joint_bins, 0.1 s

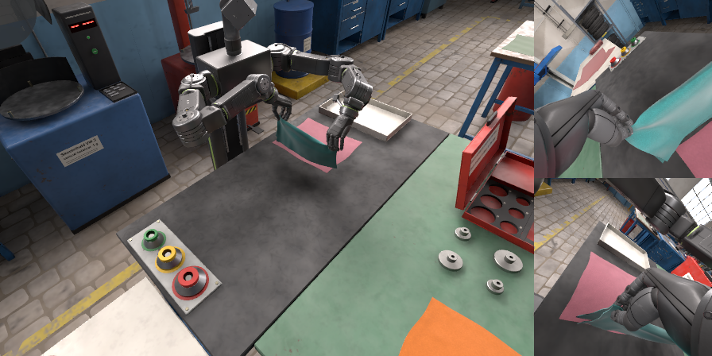R joints 94 37 -79 136 -95 62 -153, 326 18 979, 1 2 -100, 24 97 2, 0, tips 12 23 104, 18 34 102, 3 35 104, -10 38 103, -23 39 92. L joints 91 23 -78 68 110 -71 -39, 591 18 978, 0 -2 -100, -13 99 -2, 0, tips 14 -34 103, 20 -42 106, 3 -42 104, -11 -38 102, -24 -40 92. Torso joints 629. Base. Camera 1118 -685 1659, -57 44 -69, 64 77 -4

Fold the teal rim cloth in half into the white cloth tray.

128 128 128 128 128 128 128 0 128 128 128 128 128 128 128 128 128 128 128 128 128 128 128 128 128 128 128 128 128 128 0 128 128 128 128 128 128 128 128 128 128 128 128 128 128 128 128 126 152 130
